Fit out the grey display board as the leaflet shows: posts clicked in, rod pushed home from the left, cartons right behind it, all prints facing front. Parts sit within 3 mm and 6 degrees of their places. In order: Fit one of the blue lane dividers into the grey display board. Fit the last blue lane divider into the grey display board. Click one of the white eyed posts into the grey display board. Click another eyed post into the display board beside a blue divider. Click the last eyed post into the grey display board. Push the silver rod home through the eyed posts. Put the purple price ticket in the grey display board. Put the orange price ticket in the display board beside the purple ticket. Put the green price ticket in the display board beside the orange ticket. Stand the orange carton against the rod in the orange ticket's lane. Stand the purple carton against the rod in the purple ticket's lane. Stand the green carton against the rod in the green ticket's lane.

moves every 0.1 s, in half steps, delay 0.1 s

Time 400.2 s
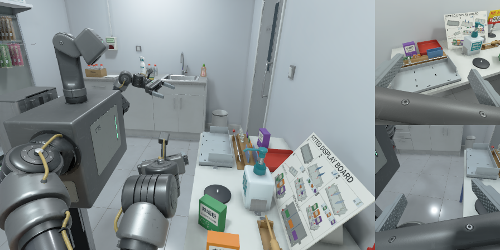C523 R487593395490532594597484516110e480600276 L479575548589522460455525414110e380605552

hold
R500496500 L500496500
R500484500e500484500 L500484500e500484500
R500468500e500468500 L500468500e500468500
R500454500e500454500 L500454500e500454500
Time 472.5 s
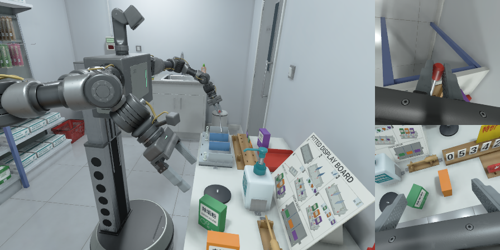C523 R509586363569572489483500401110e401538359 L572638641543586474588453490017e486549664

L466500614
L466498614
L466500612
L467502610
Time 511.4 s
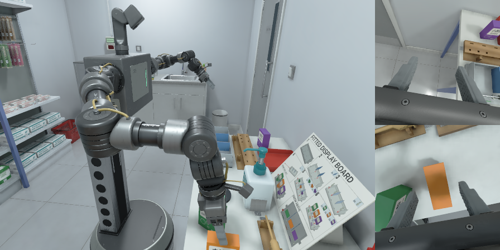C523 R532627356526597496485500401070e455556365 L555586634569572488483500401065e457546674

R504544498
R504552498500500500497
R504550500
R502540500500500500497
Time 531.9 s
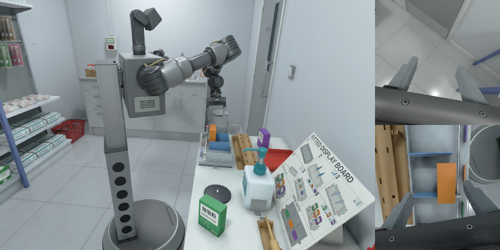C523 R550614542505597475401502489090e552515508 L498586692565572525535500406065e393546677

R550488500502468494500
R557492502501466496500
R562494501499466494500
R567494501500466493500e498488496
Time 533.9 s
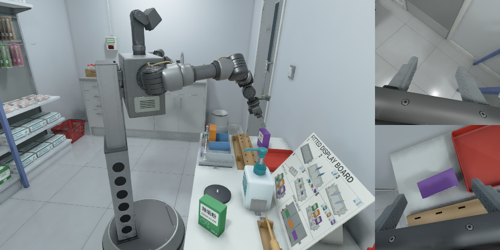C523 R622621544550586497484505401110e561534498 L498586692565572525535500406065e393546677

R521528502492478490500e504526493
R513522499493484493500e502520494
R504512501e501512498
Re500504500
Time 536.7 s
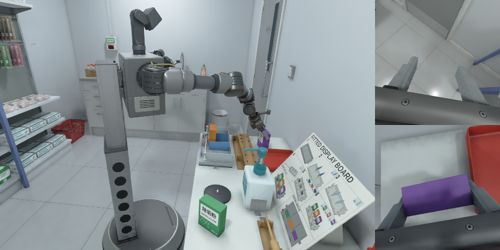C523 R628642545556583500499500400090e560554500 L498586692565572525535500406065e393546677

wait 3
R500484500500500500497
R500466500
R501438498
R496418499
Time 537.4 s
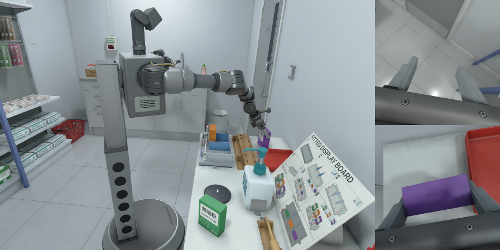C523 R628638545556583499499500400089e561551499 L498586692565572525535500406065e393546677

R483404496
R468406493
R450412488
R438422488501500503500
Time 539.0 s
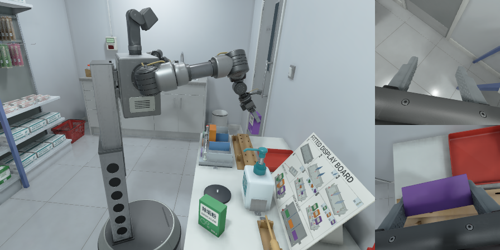C523 R608612539554584499498500400089e556527485 L494587689565572524534500406065e388546675

B438501484
B435501485
B434501483
B439501485
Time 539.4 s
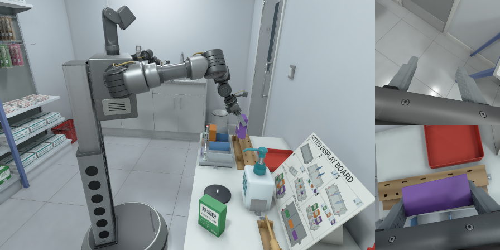C523 R581611520555584496493500400089e531527471 L475586676566572521529500404065e371546668

B445501486
B453501488
B464501492
B477500496
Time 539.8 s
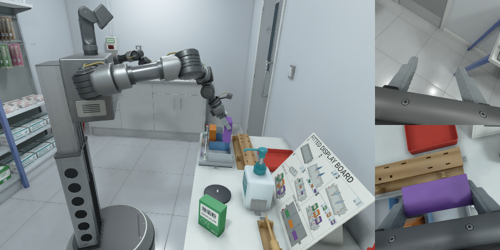C523 R560610506555583494489500401089e507527459 L460586667567572518525500403065e356546663

hold
hold
hold
hold
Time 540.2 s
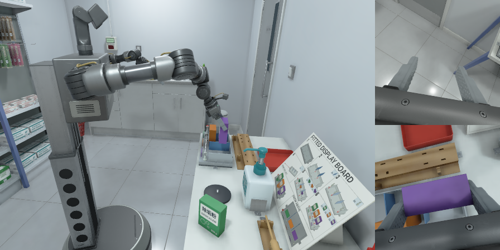C523 R556610505555583494488500401089e501527457 L458586666567572518525500403065e351546662

hold
hold
hold
hold
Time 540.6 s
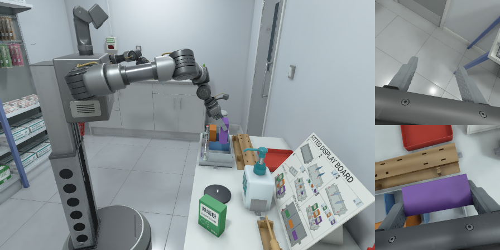C523 R556610505555583494488500401089e501527457 L457586666567572518525500403065e352546662

hold
hold
R496498500
R484500501
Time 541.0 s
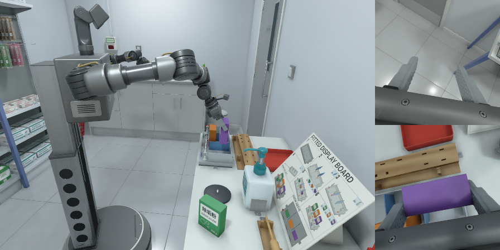C523 R557611505555584494488500401089e501527457 L458586666567572518525500403065e352546662

R470506505
R452514509
R442522512501500498500
R447530510499500497500
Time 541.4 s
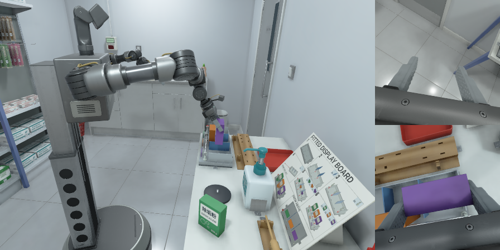C523 R551612506555583494488500401089e501528457 L458586666567572518525500403065e352546662

R462538507
R482548504
R495554502
R500550500
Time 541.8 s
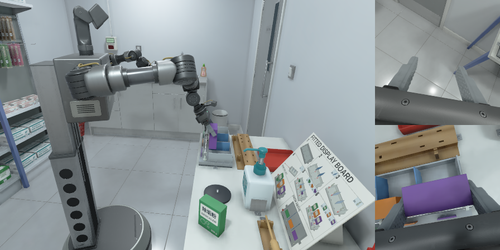C523 R543621508556583493488500401089e502533460 L458586666567572518525500403065e352546662

R501536498
R498518499
hold
R498498499
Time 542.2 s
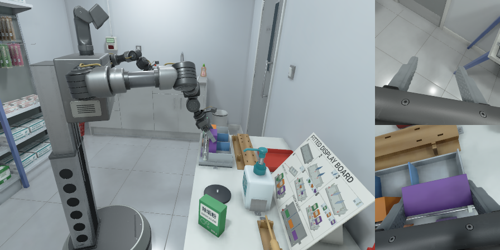C523 R543628508556583493488500401089e502538461 L458586666567572518525500403065e352546662

hold
hold
hold
R497510501
R497522501
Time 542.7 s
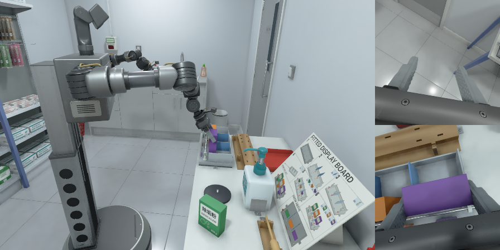C523 R543628508556583493488500401089e502538461 L458586666567572518525500403065e352546662

R497528501
R500524500
R498522499
R498518499
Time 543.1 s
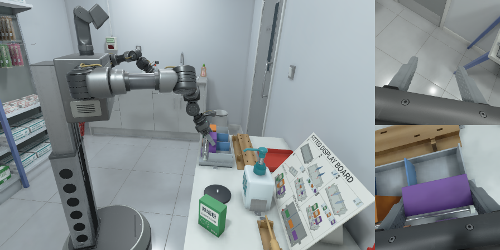C523 R543633508556583493488500401089e502542461 L458586666567572518525500403065e352546662

hold
R500502500500500500513
hold
hold
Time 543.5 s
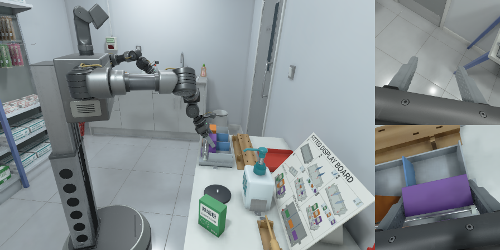C523 R543636508556583493488500401100e502544462 L458586666567572518525500403065e352546662

hold
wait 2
R498484499e501482503
R497464501
R495436502
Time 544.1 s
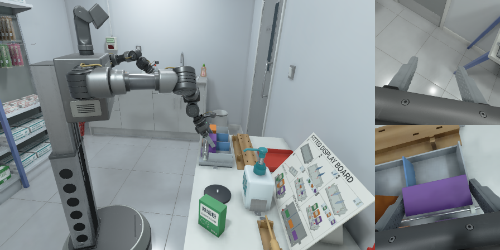C523 R543634508556583493488500401102e502543462 L458586666567572518525500403065e352546662

R491422500
R492424494
R493440487500498500508e495444484
R495460475498492504500e497454467
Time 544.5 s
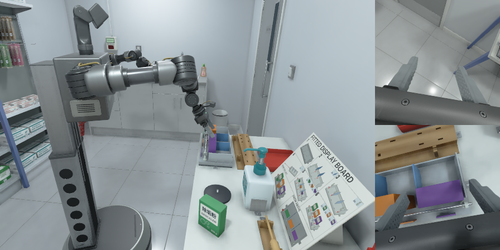C523 R542621508556583494488500401102e502533460 L458586666567572518525500403065e351546662

R497476460497486505500e500468444
R497486437499480506500e503478413
R496492418499478506500
R493494401498478508500
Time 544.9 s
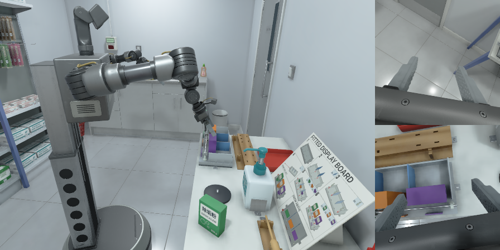C523 R541615498553585499500499400110e502526449 L458586666567572518525500403065e352546662

R492498392496476507500
R492500387497476505500
R493502390500478504500
R491504389500480504500e455508367
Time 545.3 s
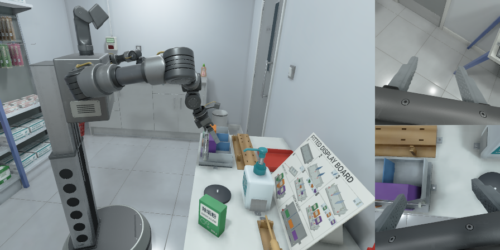C523 R539614476550587506516497401110e499524422 L458586666567572518525500403065e352546662

R489504388500480504500e446512372
R488504390500480504500e438514379
R489504388498480504500
R487504389498480504500
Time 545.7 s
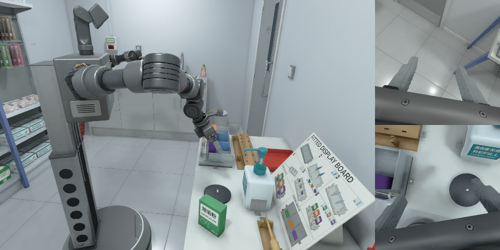C523 R537615453546588512530498405110e488527395 L458586666567572518525500403065e352546662

R487504389501480503500
R488504390501480503500e414540407
R487506389499478502500
R485508388499478502500
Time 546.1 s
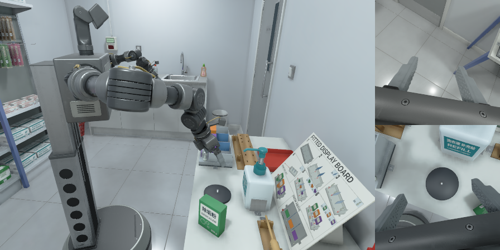C523 R535616433542589518542498409110e471533374 L458586666567572518525500403065e351546662

R486508391499478502500
R485510392501478503500
R484514394502476501500
R485520404500476500500
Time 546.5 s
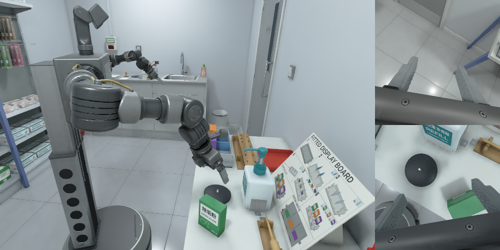C523 R531618407537590525558499418110e455539362 L458586666567572518525500403065e351546662

R487524418500476500500
R492526443500478500500
R495526463500482500500
R499526481500488500500
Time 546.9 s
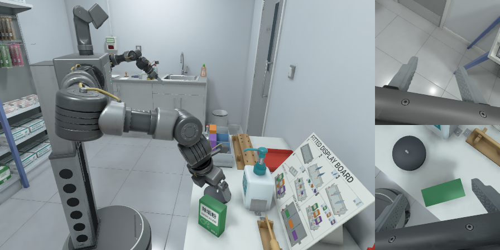C523 R529623392532589532570500429110e448543358 L458586666567572518525500403065e351546662

R499526488500492500500
R500518496
R499506497500498500500
hold
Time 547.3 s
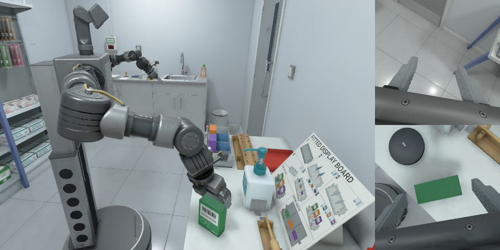C523 R529627390530589533574500433110e449543358 L458586666567572518525500403065e352546662

hold
hold
hold
R503514504500500500497
R503528506
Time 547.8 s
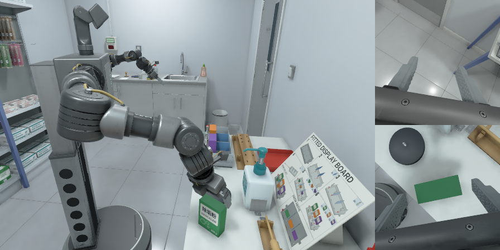C523 R529627390530589534574500433110e449543358 L458586666567572518525500403065e352546662

R504542509500498500500
R504548509500498500497
R503548506
R503540504
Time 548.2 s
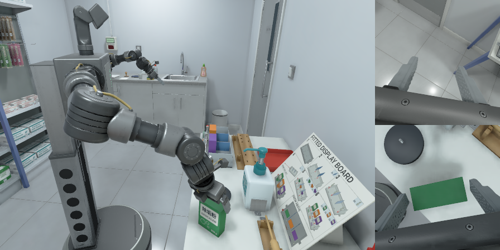C523 R529634392530589534575500434104e453545360 L458586666567572518525500403065e352546662

R503532504501500498500
R501528503
R500518500
hold
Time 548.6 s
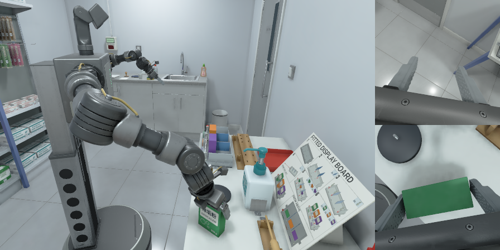C523 R530642392530589534575500434104e455547362 L458586666567572518525500403065e352546662

hold
R500498500500500500497
hold
R500500500500500500497
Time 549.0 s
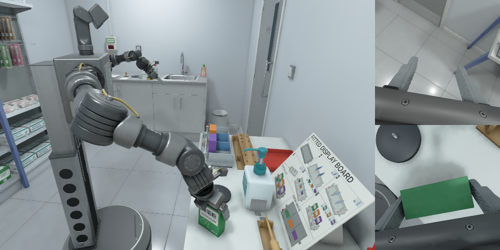C523 R530643392530589534575500434101e456547362 L458586666567572518525500403065e352546662

hold
R500500500500500500497
hold
R500498500500500500497
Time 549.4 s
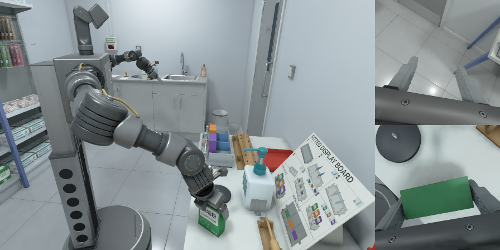C523 R530643392530589534575500434095e456547362 L458586666567572518525500403065e352546662

hold
R500500500500500500497
hold
R500500500500500500497
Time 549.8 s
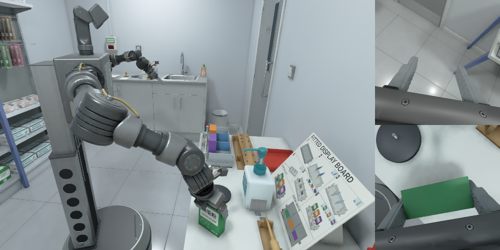C523 R530643392530589534575500434090e456547362 L458586666567572518525500403065e352546662

hold
R500500500500500500497
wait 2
R500484500
R500466500
R500442500
R499432502
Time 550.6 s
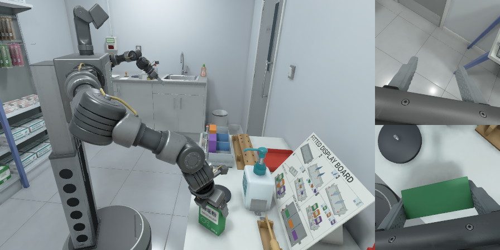C523 R530640392530589534575500434089e454546361 L458586666567572518525500403065e352546662

R500442504500504500500
R502460508500510500500
R504474514500514500500
R508474520500516500500
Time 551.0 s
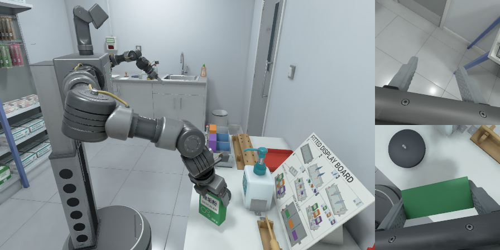C523 R530629393531589533573500431089e451544359 L458586666567572518525500403065e352546662

R512466533500518500500
R515458549500518500500
R521452572500520500500
R524446587500524500500
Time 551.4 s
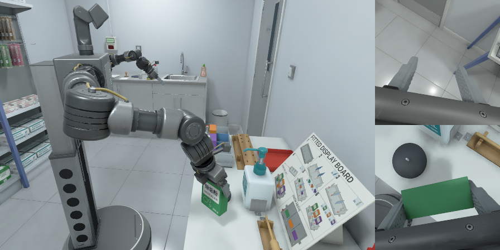C523 R532623399535589529564500423089e452542360 L458586666567572518525500403065e352546662

R529444599502524501500
R528446601502524501500
R529450604500524500500
R527452603499522502500
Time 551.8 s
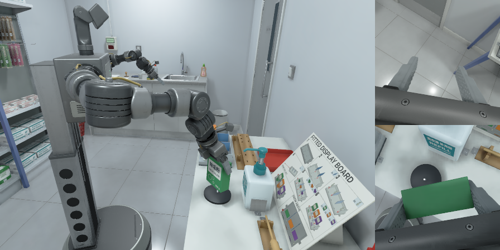C523 R538612418539589523550501413089e463538366 L458586666567572518525500403065e352546662

R528454605500522500500
R527456607500522500500
R527460607500522500500e573456593
R528462605500524500500
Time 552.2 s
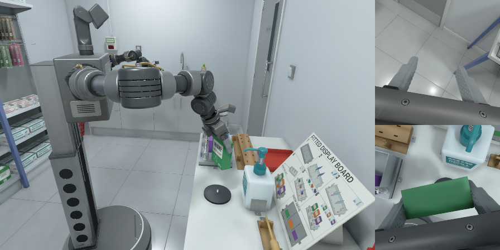C523 R543604437542589517537500407089e478531381 L458586666567572518525500403065e352546662

R529468604500524500500
R525474597500524500500
R521482577500520500500
R513488552500512500500
